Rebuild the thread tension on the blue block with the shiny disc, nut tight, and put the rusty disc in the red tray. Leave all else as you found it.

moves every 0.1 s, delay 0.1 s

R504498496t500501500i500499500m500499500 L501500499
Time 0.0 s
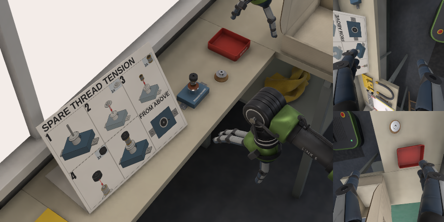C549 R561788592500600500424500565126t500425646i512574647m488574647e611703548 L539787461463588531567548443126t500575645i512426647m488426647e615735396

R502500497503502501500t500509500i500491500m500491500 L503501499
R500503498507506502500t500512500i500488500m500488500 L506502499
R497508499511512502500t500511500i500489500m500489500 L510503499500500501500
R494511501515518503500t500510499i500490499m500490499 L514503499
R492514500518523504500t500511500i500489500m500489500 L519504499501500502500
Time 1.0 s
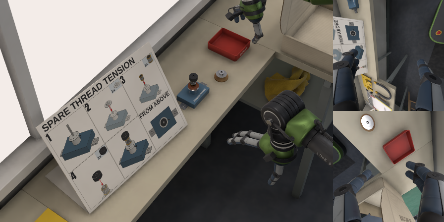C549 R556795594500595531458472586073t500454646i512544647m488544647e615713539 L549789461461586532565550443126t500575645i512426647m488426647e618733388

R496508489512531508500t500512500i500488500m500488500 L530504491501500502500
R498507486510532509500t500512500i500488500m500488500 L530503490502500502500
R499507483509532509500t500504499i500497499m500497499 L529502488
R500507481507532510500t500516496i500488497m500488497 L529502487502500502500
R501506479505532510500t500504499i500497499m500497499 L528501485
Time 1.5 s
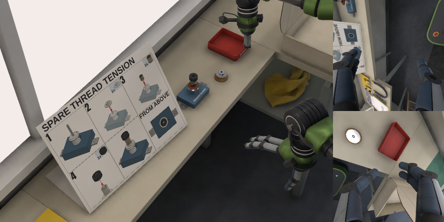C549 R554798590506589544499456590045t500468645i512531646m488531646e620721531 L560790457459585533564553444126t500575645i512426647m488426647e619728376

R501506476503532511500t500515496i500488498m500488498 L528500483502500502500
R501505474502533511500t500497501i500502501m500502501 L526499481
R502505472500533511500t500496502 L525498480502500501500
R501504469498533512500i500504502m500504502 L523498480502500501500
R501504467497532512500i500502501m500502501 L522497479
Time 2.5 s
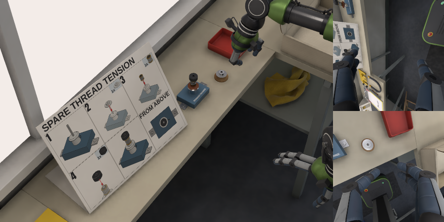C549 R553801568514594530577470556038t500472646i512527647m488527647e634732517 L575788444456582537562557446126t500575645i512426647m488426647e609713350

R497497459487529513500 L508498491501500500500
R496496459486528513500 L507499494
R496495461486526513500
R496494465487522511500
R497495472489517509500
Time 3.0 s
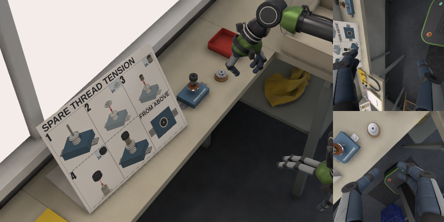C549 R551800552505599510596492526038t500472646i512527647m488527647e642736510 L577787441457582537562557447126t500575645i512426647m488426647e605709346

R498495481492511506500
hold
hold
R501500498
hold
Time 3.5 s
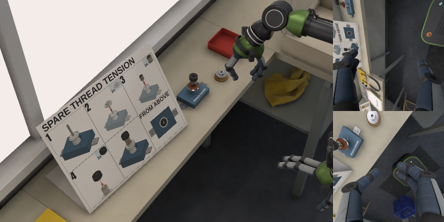C549 R550798546499600501599500514038t500472646i512527647m488527647e646737508 L577787441457582537562557447126t500575645i512426647m488426647e605709346

hold
hold
hold
R502501499 L505501500
R502501499500501500500 L506502500
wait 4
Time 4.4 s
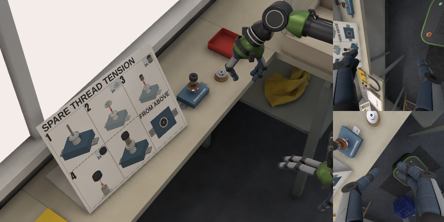C549 R550799546500600501599500513038t500472646i512527647m488527647e647737508 L577787441457582537562557447126t500575645i512426647m488426647e603709345

L504500500
B506503500
B518508500
R500501500 L502501500 B532514500
B543519500
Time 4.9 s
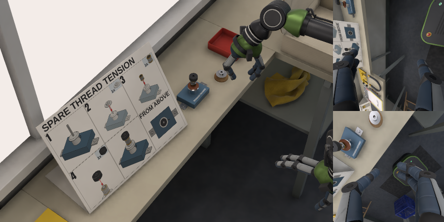C549 R547798547499600501599501513038t500472646i512527647m488527647e644737509 L574786442456582537562558447126t500575645i512426647m488426647e600709346

L497503501 B550523500
B553524500
B551523500
B544520500
B534516500
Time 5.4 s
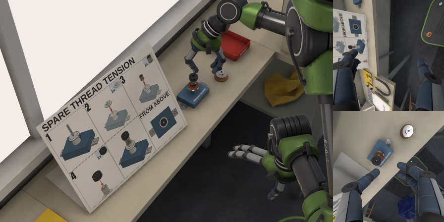C549 R518799555500600501599500513038t500472646i512527647m488527647e618737516 L544787450457582537563557447126t500575645i512426647m488426647e575709354

B521510500
hold
L509500500
L510500500
L509500501
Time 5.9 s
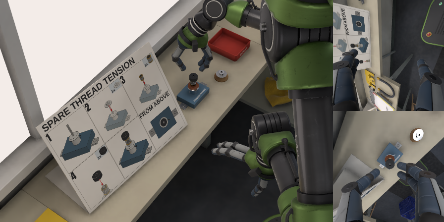C549 R511798557500600501599500513038t500472646i512527647m488527647e608737519 L537787452457582537562557447126t500575645i512426647m488426647e563709356

hold
L501502502
hold
L502501499
L504500499
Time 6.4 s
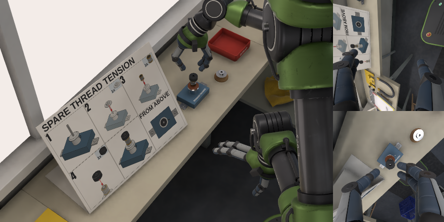C549 R510799557500600501599500513038t500472646i512527647m488527647e607737519 L538787452457582537563557447126t500575645i512426647m488426647e562709357

hold
hold
hold
hold
hold
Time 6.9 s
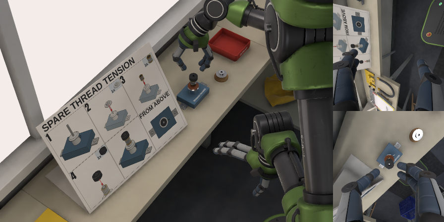C549 R511799557500600501599500513038t500472646i512527647m488527647e607737519 L538787452457582537562557447126t500575645i512426647m488426647e564709357

R502508499500503500500
R502516499500505500500
R502523499499506500500
R501525499499505500500
R501523499
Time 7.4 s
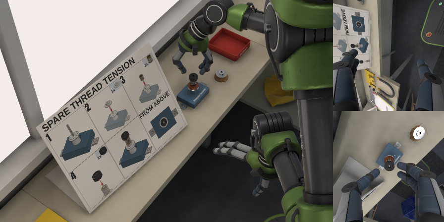C549 R511803557500600500600500509038t500472646i512527647m488527647e607737519 L538787452457582537562557447126t500575645i512426647m488426647e564709357

R501520499500502500500
R501513499
hold
hold
Rt500504500i500496500m500496500
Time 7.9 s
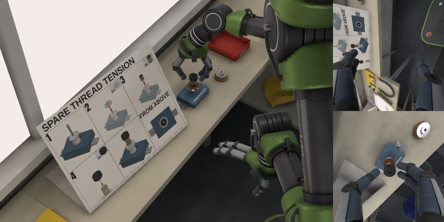C549 R511809557500600500600500506038t500472646i512527647m488527647e606737519 L538787452457582537562557447126t500575645i512426647m488426647e564709357

Rt500505500i500495500m500495500
Rt500505500i500495500m500495500
Rt500505500i500495500m500495500
Rt500505500i500495500m500495500
Rt500505500i500495500m500495500
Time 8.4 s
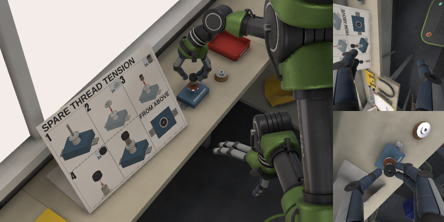C549 R511809557500600500600500506026t500478645i512521647m488521647e606737519 L538787452457582537562557447126t500575645i512426647m488426647e564709357

Rt500505500i500495500m500499500
Rt500502500i500499500
Rt500504498i500496498m500495498
Rt500509496i500493497m500491497
hold
Ri500493498
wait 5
R500499499
hold
hold
R501499499500488500500
R501499499500475500500t500509497i500492497m500491497
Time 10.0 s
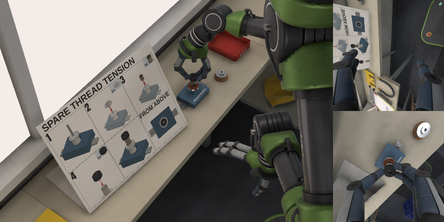C549 R511809557500600500600500506019t500482645i512518646m488519646e606737519 L538787452457582537562557447126t500575645i512426647m488426647e564709357

R501499499500455500500t500510496i500491497m500490497
R502499499500440500500t500507498i500493498m500492498
R502499499499429501500
R502498499499424501500t500509497i500493498m500492498
R502498499498422501500t500511496i500492497m500491497
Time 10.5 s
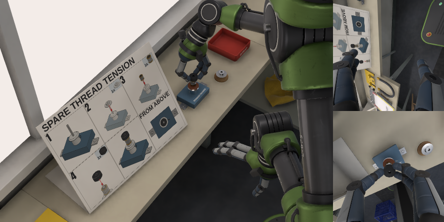C549 R511809557501600501581498558019t500482645i512517646m488519646e600735524 L538787452457582537562557447126t500575645i512426647m488426647e564709357

R502498499499421500500t500512495i500491497m500490497
R502498499499421500500i500492497
R502498499499421499500
R503498500499421499500
R503497500499421499500
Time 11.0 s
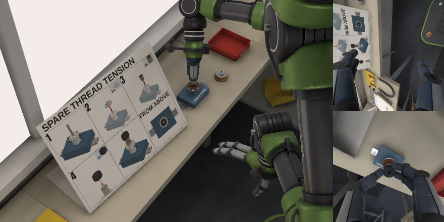C549 R512809556499600501492498600018t500482645i512516646m488518646e584726532 L538787452457582537562557447126t500575645i512426647m488426647e564709357

R503497500499420499500
R503497500500420498500
R503497500500420498500
R502497500501421499500
R502498501501421499500
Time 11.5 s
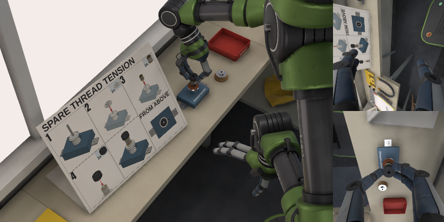C549 R512809557499600500410499544018t500481645i512516646m488517646e571718533 L538787452457582537562557447126t500575645i512426647m488426647e564709357

R501498501501421500500
R501498501502420500500
R501498501502420500500
R500498501502420500500
R500498501502420500500
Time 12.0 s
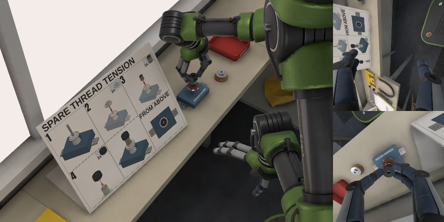C549 R512809557499600498417498445018t500481645i512516646m488517646e578725524 L538787452457582537562557447126t500575645i512426647m488426647e564709357

R500498501502420501500
R499498501502420501500
R499498500502420502500
R499498500502422502500t500510497i500496499m500494498
R499498500502432503500t500503499i500499499m500498499
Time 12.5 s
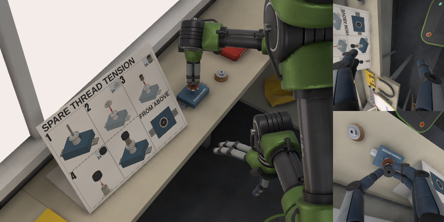C549 R512809557502600498506498400018t500481645i512516646m488517646e595734518 L538787452457582537562557447126t500575645i512426647m488426647e564709357

R499498500502447503500t500499500i500501500m500501500
R500498500502476503500t500498500i500502500m500502500
R500499500501505502500t500497500i500503500m500503500
R501500500500535501500t500497500m500503500
R501500500500557500500
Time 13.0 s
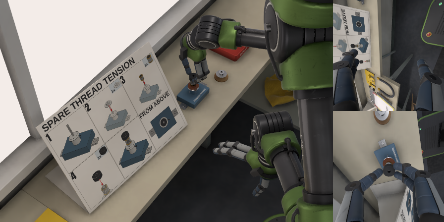C549 R512809557500600500560500420023t500478645i512519646m488519647e605737516 L538787452457582537562557447126t500575645i512426647m488426647e564709357

R501500500501570500500t500499500i500503500m500503500
R501499501501576500500
R502499501502578499500t500499500i500503500
R502499501501579499500
R503499500501579499500
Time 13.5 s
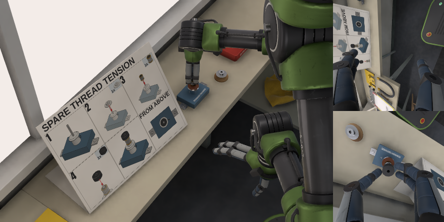C549 R511809557499600499481498402029t500476645i512522646m488523647e592732518 L538787452457582537562557447126t500575645i512426647m488426647e564709357

R503498500501580498500
R504498500500580498500
R504498499500579498500
R505498499499579498500
R505497499499579498500
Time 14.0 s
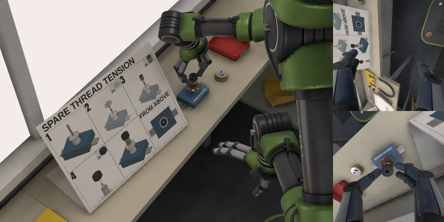C549 R511809557498600500406499467031t500475645i512523646m488523647e574722526 L537787452457582537562557447126t500575645i512426647m488426647e564709357

R505497499499579499500
R504498498499579499500
R504498498499579500500
R503499498499579500500
R503499499499580500500
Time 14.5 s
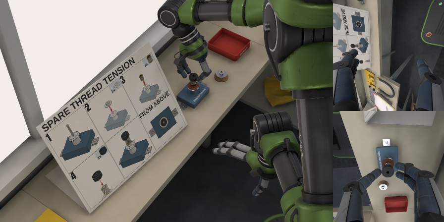C549 R511809557500600501424499565031t500475645i512523646m488523647e572719534 L537787452457582537562557447126t500575645i512426647m488426647e564709357

R502499499498580501500
R502499499499580501500
R501499499499579501500
R501500498499579501500
R501500499499579502500
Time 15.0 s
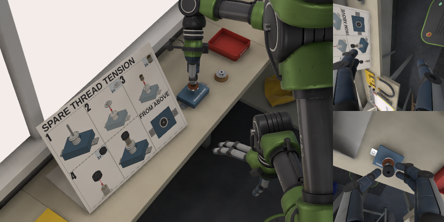C549 R511809557501600501517498598031t500475645i512523646m488523647e588728531 L538787452457582537562557447126t500575645i512426647m488426647e564709357

R501500499500579502500
R501499499500578502500t500504500i500497500m500496500
R500499499501568502500i500496500m500495500
R499499500501555503500t500504500m500495500
R499499500501535503500t500504500i500496500m500495500
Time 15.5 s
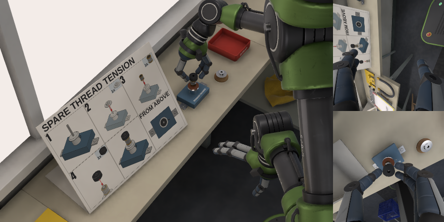C549 R512809557502600499593498537026t500478645i512521646m488521647e603736522 L538787452457582537562557447126t500575645i512426647m488426647e564709357

Rt500504500i500496500m500495500
Rt500504500i500501500m500499499
Rt500502500i500499500m500497499
Rt500506497i500495498m500493497
Rt500510496i500490497m500489497
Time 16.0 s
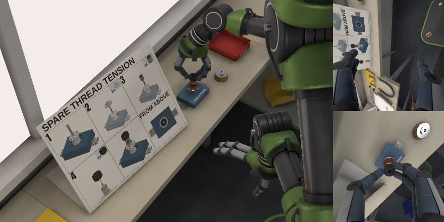C549 R511808557500600500600500507021t500481646i512520647m488519647e607737519 L538787452457582537562557447126t500575645i512426647m488426647e564709357

R501500499500499500500t500509496i500491497
R501500499500489500500
R501500499500476500500t500509497
R501500499500456500500
R501500499500440500500
